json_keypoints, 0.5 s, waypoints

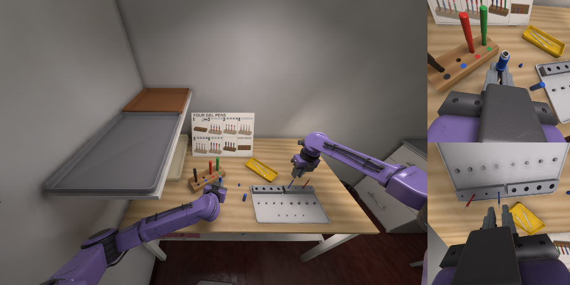R 588 -369 920, 1 0 -100, -15 99 0, 16. L 545 3 872, 84 -21 -50, -24 -97 0, 11. Base. Camera 135 6 1493, 76 5 -65, 7 -100 0
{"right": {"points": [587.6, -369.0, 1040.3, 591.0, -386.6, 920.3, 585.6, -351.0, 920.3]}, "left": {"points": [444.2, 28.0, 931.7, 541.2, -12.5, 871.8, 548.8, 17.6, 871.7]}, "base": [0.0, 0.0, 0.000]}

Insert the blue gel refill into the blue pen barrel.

{"right": {"points": [587.1, -369.0, 1031.9, 589.9, -384.5, 911.8, 585.0, -353.0, 911.9]}, "left": {"points": [444.0, 28.0, 932.1, 542.3, -7.2, 872.2, 547.3, 12.4, 872.2]}}
